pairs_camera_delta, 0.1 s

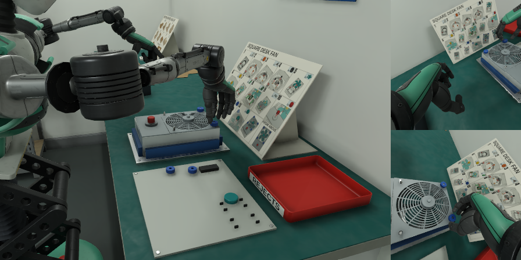R 51 -40 892, -2 91 41, 39 -37 85, 27, tips 15 26 124, 21 67 125, 4 67 125, -12 68 122, -27 71 109. L -176 -222 1110, 5 99 13, -98 7 -21, 31, tips 16 -15 107, 16 -78 107, 6 -43 74, -10 -40 66, -22 -39 59. Base. Camera 433, 2 -91 -42

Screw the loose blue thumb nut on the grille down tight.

R: position x=+1 y=+1 z=+0 grip=-7 thumb thumb_x=+0 thumb_y=+6 thumb_z=+0 index index_x=+0 index_y=-4 index_z=+0 middle middle_x=+0 middle_y=-5 middle_z=+0 ring ring_x=+0 ring_y=-5 ring_z=+0 little little_x=+0 little_y=-5 little_z=+0 | L: position x=+0 y=+0 z=+0 grip=-1 thumb thumb_x=-1 thumb_y=+0 thumb_z=+0 index index_x=+0 index_y=+0 index_z=+0 middle middle_x=+0 middle_y=+0 middle_z=+0 ring ring_x=+0 ring_y=+0 ring_z=+0 little little_x=+0 little_y=+0 little_z=+0 | base forward=+0 left=+0 turn_left=+0.0
